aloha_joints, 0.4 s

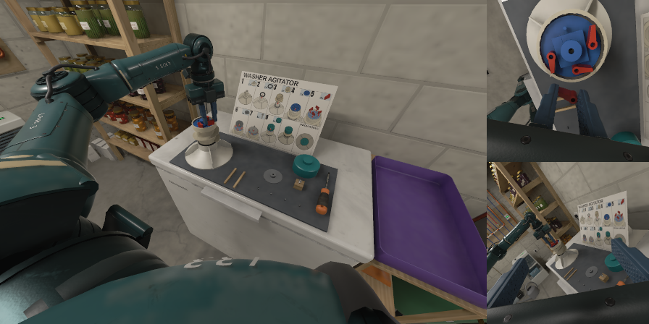R joints 132 98 -119 128 -26 33 -38, 401 -224 1223, 50 86 -7, 80 -49 -35, 110. L joints 95 59 -85 80 -89 99 83, 510 391 1052, 0 -1 -100, 88 -48 1, 25. Torso joints 419. Camera 102 39 1350, 63 34 -70, 47 -88 0
[1.659, 1.027, -1.490, 1.404, -1.547, 1.727, 1.453, 0.23, 2.302, 1.711, -2.085, 2.228, -0.448, 0.570, -0.664, 1.00, 0.419]

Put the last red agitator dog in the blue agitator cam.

[1.662, 1.037, -1.485, 1.182, -1.586, 1.740, 1.692, 0.15, 2.302, 1.712, -2.086, 2.228, -0.448, 0.571, -0.664, 1.00, 0.419]
